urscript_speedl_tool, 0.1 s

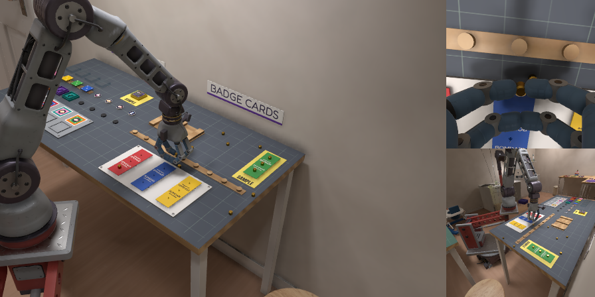R -121 821 1082, 1 100 1, 86 0 -52, 6, tips 18 -11 130, 18 12 130, -18 5 130, -18 -6 130. Base. Camera 1657, 3 58 81, 100 -5 0

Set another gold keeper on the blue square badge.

speedl(in_tool([-0.146, -0.028, 0.023, -0.04, -0.02, 0.30]), a=5)
rq_move(255)
set_thumb([0.000, 0.000, 0.000])
set_index([0.000, 0.000, 0.000])
set_middle([0.000, 0.000, 0.000])
set_ring([0.000, 0.000, 0.000])
set_base([0.000, 0.000, 0.00])
